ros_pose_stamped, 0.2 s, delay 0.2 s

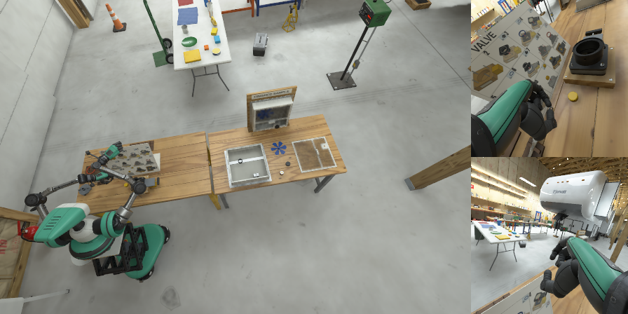R 601 -316 422, 66 -17 -73, 38 -76 53, 13, tips 17 27 106, 17 67 108, 7 44 74, -10 40 66, -22 39 59. L 475 -80 111, -14 -10 -98, -67 74 2, 0, tips 18 -35 107, 19 -55 109, 7 -44 67, -10 -41 60, -21 -41 54. Base. Camera -327 -1144 1757, 45 -1 -89, -16 -99 -7
right_pose: {position: {x: 0.6007, y: -0.3163, z: 0.4221}, orientation: {x: 0.884, y: 0.287, z: 0.312, w: 0.198}}
right_gripper: {position: 0.0128}
right_thumb: {thumb_x: 0.0171, thumb_y: 0.0273, thumb_z: 0.1064}
right_index: {index_x: 0.0172, index_y: 0.0667, index_z: 0.1078}
right_middle: {middle_x: 0.0066, middle_y: 0.0435, middle_z: 0.0740}
right_ring: {ring_x: -0.0102, ring_y: 0.0405, ring_z: 0.0663}
right_little: {little_x: -0.0217, little_y: 0.0390, little_z: 0.0595}
left_pose: {position: {x: 0.4754, y: -0.0800, z: 0.1111}, orientation: {x: 0.359, y: -0.929, z: 0.024, w: 0.084}}
left_gripper: {position: 0.0000}
left_thumb: {thumb_x: 0.0175, thumb_y: -0.0346, thumb_z: 0.1066}
left_index: {index_x: 0.0190, index_y: -0.0550, index_z: 0.1086}
left_middle: {middle_x: 0.0066, middle_y: -0.0442, middle_z: 0.0671}
left_ring: {ring_x: -0.0102, ring_y: -0.0411, ring_z: 0.0598}
left_little: {little_x: -0.0212, little_y: -0.0406, little_z: 0.0541}
base: {forward: 0.0000, left: 0.0000, turn_left: 0.000}

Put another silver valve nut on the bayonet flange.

right_pose: {position: {x: 0.6010, y: -0.3163, z: 0.4218}, orientation: {x: 0.884, y: 0.288, z: 0.312, w: 0.198}}
right_gripper: {position: 0.0126}
right_thumb: {thumb_x: 0.0171, thumb_y: 0.0278, thumb_z: 0.1069}
right_index: {index_x: 0.0172, index_y: 0.0666, index_z: 0.1077}
right_middle: {middle_x: 0.0066, middle_y: 0.0435, middle_z: 0.0741}
right_ring: {ring_x: -0.0102, ring_y: 0.0405, ring_z: 0.0664}
right_little: {little_x: -0.0213, little_y: 0.0395, little_z: 0.0589}
left_pose: {position: {x: 0.4590, y: -0.1269, z: 0.1123}, orientation: {x: 0.371, y: -0.925, z: 0.023, w: 0.080}}
left_gripper: {position: 0.0003}
left_thumb: {thumb_x: 0.0176, thumb_y: -0.0377, thumb_z: 0.1053}
left_index: {index_x: 0.0195, index_y: -0.0520, index_z: 0.1068}
left_middle: {middle_x: 0.0066, middle_y: -0.0442, middle_z: 0.0672}
left_ring: {ring_x: -0.0103, ring_y: -0.0410, ring_z: 0.0597}
left_little: {little_x: -0.0208, little_y: -0.0407, little_z: 0.0542}
